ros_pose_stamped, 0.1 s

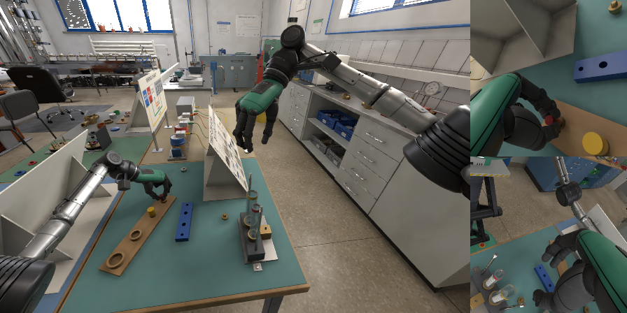R 479 -117 341, -4 2 -100, -50 86 4, 41, tips 15 19 124, 24 75 125, 6 74 125, -10 40 66, -21 39 59. L 640 192 44, 2 -4 -100, -48 87 -4, 7, tips 15 -34 124, 24 -52 125, 6 -60 125, -10 -40 66, -21 -39 59. Base. Head -8 29. Camera 120 -13 540, 83 -12 -54, -14 -99 1
right_pose: {position: {x: 0.4788, y: -0.1165, z: 0.3409}, orientation: {x: 0.262, y: -0.965, z: -0.016, w: 0.019}}
right_gripper: {position: 0.0407}
right_thumb: {thumb_x: 0.0145, thumb_y: 0.0190, thumb_z: 0.1243}
right_index: {index_x: 0.0241, index_y: 0.0750, index_z: 0.1251}
right_middle: {middle_x: 0.0057, middle_y: 0.0744, middle_z: 0.1253}
right_ring: {ring_x: -0.0095, ring_y: 0.0401, ring_z: 0.0656}
right_little: {little_x: -0.0211, little_y: 0.0390, little_z: 0.0594}
left_pose: {position: {x: 0.6403, y: 0.1915, z: 0.0443}, orientation: {x: -0.250, y: 0.968, z: -0.020, w: 0.006}}
left_gripper: {position: 0.0070}
left_thumb: {thumb_x: 0.0154, thumb_y: -0.0341, thumb_z: 0.1239}
left_index: {index_x: 0.0238, index_y: -0.0524, index_z: 0.1251}
left_middle: {middle_x: 0.0064, middle_y: -0.0599, middle_z: 0.1250}
left_ring: {ring_x: -0.0096, ring_y: -0.0400, ring_z: 0.0660}
left_little: {little_x: -0.0214, little_y: -0.0390, little_z: 0.0593}
base: {forward: 0.0000, left: 0.0000, turn_left: 0.000}
head: {pan: -0.141, tilt: 0.508}

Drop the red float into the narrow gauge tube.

right_gripper: {position: 0.0409}
right_thumb: {thumb_x: 0.0146, thumb_y: 0.0191, thumb_z: 0.1243}
right_index: {index_x: 0.0241, index_y: 0.0756, index_z: 0.1256}
right_ring: {ring_x: -0.0096, ring_y: 0.0402, ring_z: 0.0647}
right_little: {little_x: -0.0207, little_y: 0.0382, little_z: 0.0588}
left_pose: {position: {x: 0.6404, y: 0.1915, z: 0.0452}, orientation: {x: -0.250, y: 0.968, z: -0.020, w: 0.006}}
left_gripper: {position: 0.0000}
left_thumb: {thumb_x: 0.0154, thumb_y: -0.0414, thumb_z: 0.1221}
left_index: {index_x: 0.0229, index_y: -0.0511, index_z: 0.1237}
left_middle: {middle_x: 0.0064, middle_y: -0.0561, middle_z: 0.1231}
left_ring: {ring_x: -0.0096, ring_y: -0.0400, ring_z: 0.0629}
left_little: {little_x: -0.0209, little_y: -0.0390, little_z: 0.0569}
